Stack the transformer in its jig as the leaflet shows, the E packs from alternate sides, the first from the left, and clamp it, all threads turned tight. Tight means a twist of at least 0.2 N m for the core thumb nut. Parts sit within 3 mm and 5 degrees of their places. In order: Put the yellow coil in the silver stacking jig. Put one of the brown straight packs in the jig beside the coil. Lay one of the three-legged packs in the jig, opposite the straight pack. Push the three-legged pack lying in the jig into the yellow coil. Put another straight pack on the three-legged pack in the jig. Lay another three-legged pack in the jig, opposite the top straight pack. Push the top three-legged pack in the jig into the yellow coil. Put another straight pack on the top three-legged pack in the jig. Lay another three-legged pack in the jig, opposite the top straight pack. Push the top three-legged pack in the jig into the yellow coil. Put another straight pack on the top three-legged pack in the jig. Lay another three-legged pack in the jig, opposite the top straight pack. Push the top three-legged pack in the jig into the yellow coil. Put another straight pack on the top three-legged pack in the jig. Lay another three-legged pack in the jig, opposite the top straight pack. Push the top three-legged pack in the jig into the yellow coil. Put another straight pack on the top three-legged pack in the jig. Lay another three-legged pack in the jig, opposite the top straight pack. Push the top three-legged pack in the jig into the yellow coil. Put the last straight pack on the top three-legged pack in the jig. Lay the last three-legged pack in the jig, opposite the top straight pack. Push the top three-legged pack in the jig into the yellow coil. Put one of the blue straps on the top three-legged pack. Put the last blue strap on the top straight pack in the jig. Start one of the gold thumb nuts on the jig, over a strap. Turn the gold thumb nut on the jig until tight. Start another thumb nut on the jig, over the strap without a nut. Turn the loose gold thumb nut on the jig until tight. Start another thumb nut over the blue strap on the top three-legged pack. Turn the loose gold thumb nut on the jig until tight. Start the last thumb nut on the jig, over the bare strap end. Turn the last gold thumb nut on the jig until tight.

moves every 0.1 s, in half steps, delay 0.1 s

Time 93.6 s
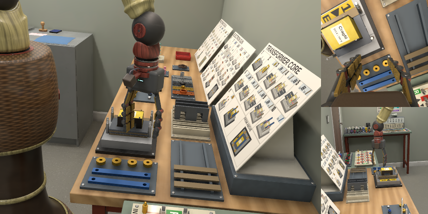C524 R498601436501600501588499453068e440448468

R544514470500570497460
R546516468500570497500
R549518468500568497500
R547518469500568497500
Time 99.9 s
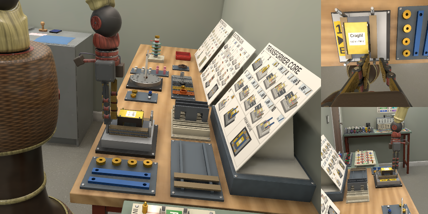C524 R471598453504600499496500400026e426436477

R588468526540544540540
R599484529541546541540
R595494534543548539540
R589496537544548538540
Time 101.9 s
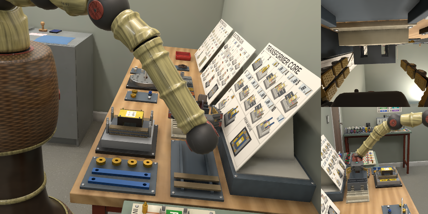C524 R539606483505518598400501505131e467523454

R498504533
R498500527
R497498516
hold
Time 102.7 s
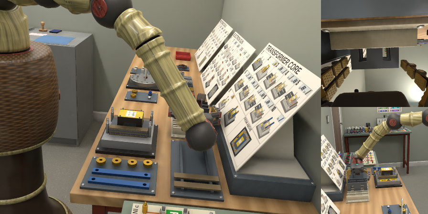C524 R539608489505518598400501505131e469522456

hold
hold
hold
hold
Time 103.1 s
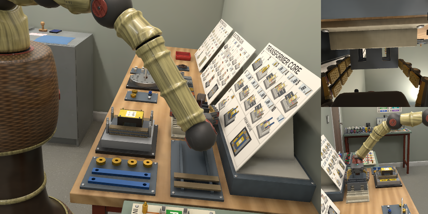C524 R539608489505518598400501505119e469522456

hold
hold
hold
R497466500
R493440502497500500500
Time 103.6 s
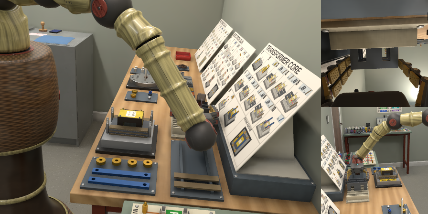C524 R539608489505518598400501505119e469522456

R474442506476500500500
R447470513455498501500
R430486514443498501500
R423496513438498502500
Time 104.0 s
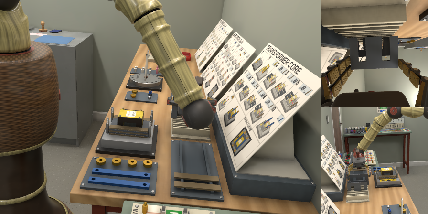C524 R535600490505533594400501506119e466499458

R423500510436498501500
R423502510435496502500
R423504510436498503500
R426506510436498503500
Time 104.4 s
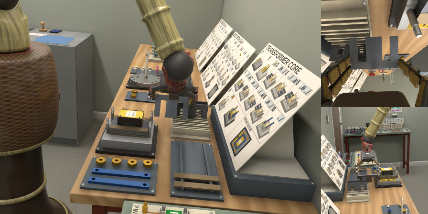C524 R519600493504570571400501505119e457468469

R424508509435498502500
R425508504435498502500
R432508502441498502500
R442508500448498503500
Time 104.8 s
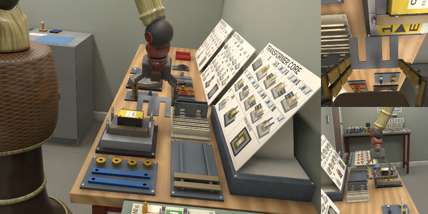C524 R503603495502594534400501505119e447449486

R449510498453500502500
R457514495458500503500
R465516491462500501500
R471518488463500500500
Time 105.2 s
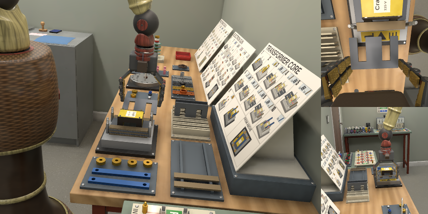C524 R492606495500600501400500505119e444443499

R479512490472500499500
R490504497484498500500
hold
hold
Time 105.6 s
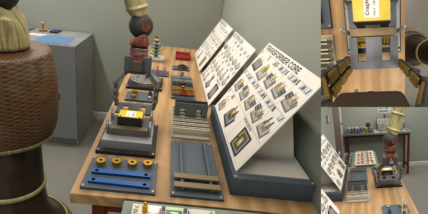C524 R488609493500599483400500504119e446445506

hold
hold
R498500490
R497502479497500500500
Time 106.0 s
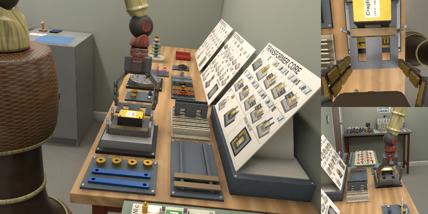C524 R488609493500599483400500504119e446445506

R495502472
R497498473
R496496470
R497496466
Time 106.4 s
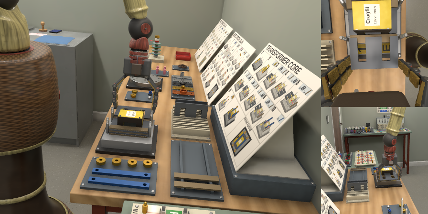C524 R488611488499598482400500504119e446446503

R497496463
R497496466498500499510
R497496479
hold
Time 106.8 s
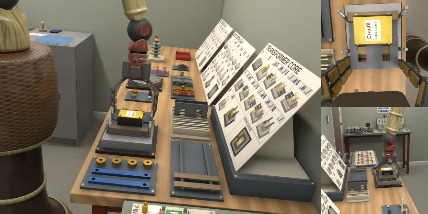C524 R488611481500598482400500504119e446447498

hold
hold
hold
hold
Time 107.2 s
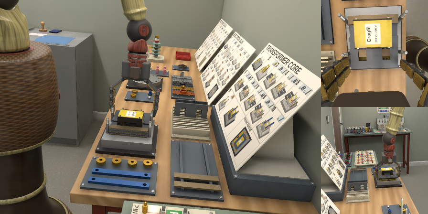C524 R488611480500598482400501504129e446447498

hold
hold
R496486507510494501470
R495476515520488501500
R496472520526486501500
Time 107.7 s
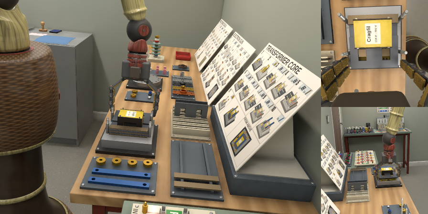C524 R487610480500599484400500502129e445446497

R493476526526486501500
R496486536517490502500
R500498540508496499500
R499512528
